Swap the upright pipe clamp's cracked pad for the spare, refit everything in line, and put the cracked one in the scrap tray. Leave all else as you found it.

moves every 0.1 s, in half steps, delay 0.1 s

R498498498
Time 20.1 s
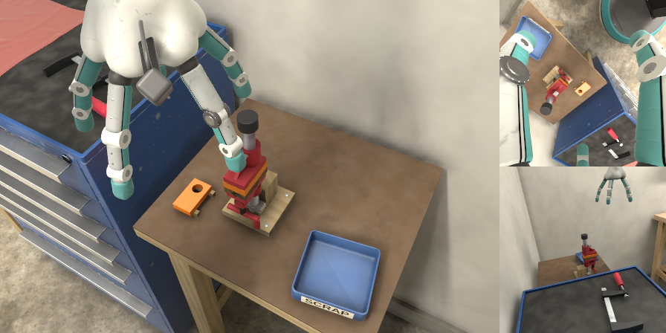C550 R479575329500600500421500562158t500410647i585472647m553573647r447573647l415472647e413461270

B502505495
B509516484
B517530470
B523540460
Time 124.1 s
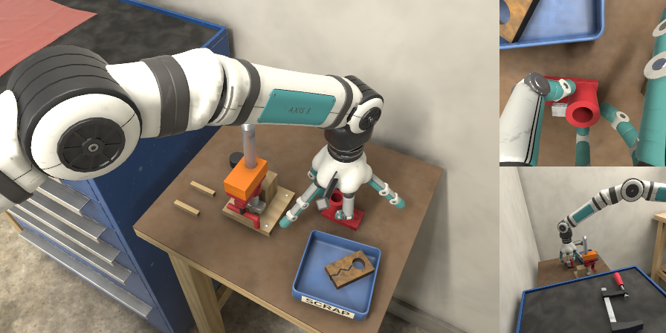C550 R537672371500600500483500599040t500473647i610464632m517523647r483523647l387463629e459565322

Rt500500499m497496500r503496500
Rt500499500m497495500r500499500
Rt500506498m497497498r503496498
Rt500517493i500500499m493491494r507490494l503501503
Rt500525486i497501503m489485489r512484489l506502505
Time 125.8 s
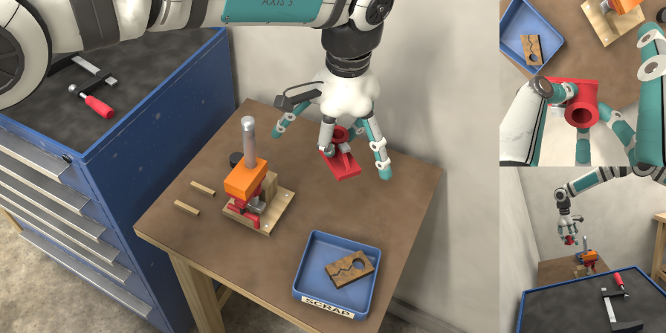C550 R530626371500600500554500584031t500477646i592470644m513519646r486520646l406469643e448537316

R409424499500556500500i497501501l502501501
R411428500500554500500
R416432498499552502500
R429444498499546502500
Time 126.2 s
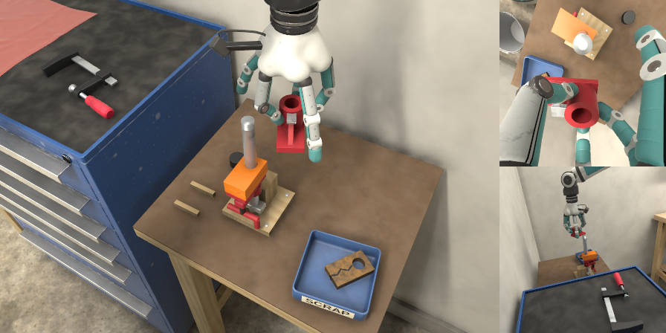C550 R511610372500600500584500554031t500477646i590471645m513519646r486520646l408470644e433520311

R445462499499540502500
R461486498499534502500
R472504497501530503500
R486506497502518501500r511479487l501501500
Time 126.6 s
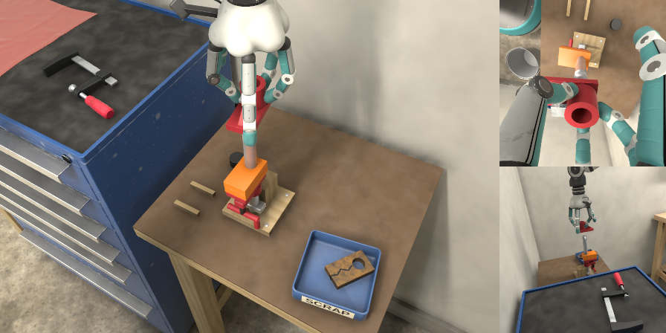C550 R498602372500600500597500525031t500477646i589471645m513519646r486520646l409470644e424512307

R495500497500506500500
hold
Rl501500500
hold
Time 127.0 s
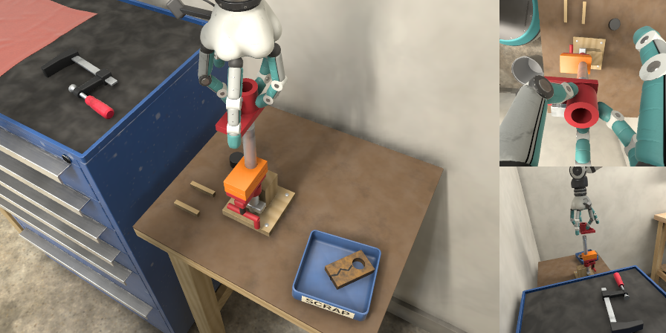C550 R496603372499600500599501517030t500477646i589471645m513519646r486520646l410471645e423512307

hold
hold
R500496496
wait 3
R500506500496502500500
R500516500493502501500
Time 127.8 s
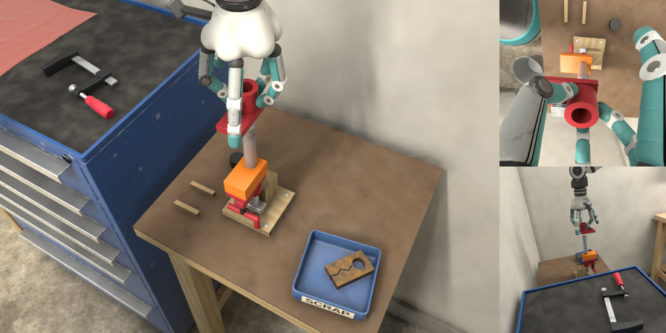C550 R496603371499600500599501517030t500477646i589471645m513519646r486520646l411471645e423512307

R500518500495502502500
R499514497497500501500
R499512497
R499510497m490483490r511478487
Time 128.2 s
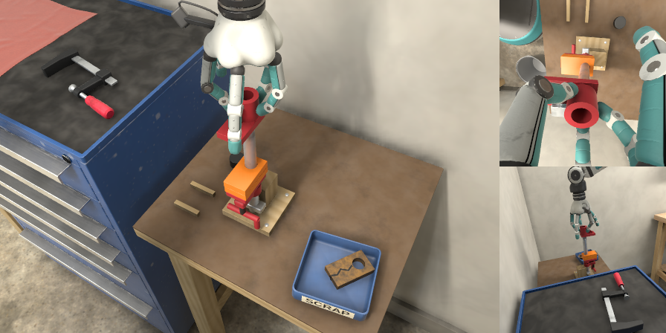C550 R496608372498600496599502516030t500477646i589471645m513519646r486520646l411471645e424514309

R499506497
hold
hold
hold
R499518497
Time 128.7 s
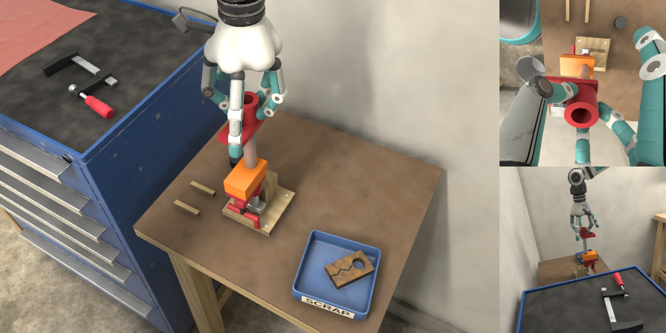C550 R496609372499600496599502516030t500477646i589471645m513518646r486520646l411471645e425514310

R499542497
R501560498
R501564498
R500568496
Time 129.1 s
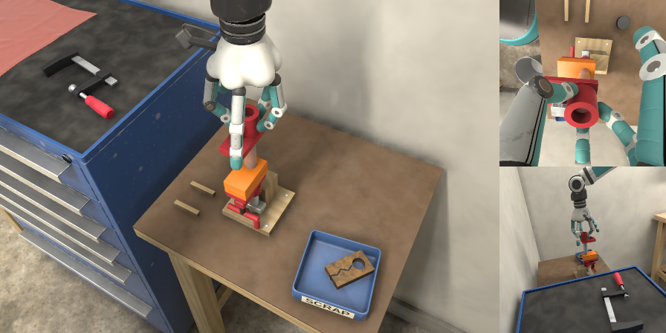C550 R496618372498600496599502516030t500477646i589471645m513518646r486520646l411471645e427516311

R500564496
R499550497
R499532497
R499516497
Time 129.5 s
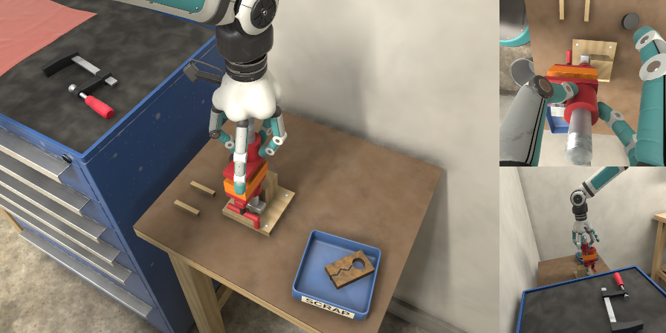C550 R497632372498600496599502516030t500477646i589471645m513518646r486519646l411471645e430520315

hold
hold
R499498497t500519489m493487493r509483490
Rt500507497m498495498r503494497
Rt500499500m500501500r499500500
